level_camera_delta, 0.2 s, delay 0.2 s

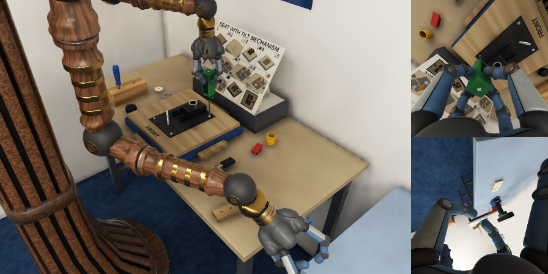R 264 830 509, 68 67 -31, 68 -73 -7, 21, tips 0 -20 163, 146 0 158, 0 20 163, -143 0 161. L 1 715 1278, 3 100 -1, -76 1 -65, 35, tips 0 26 178, 26 -2 178, -3 -28 179, -29 2 179. Base. Camera 1772, -1 62 78, 100 2 0

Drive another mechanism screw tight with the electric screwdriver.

R500500500500500500501t500499500i500500500m500500500r496500496 L500498500500484500485t498476485i468512480m514536477r538487475 B500500500
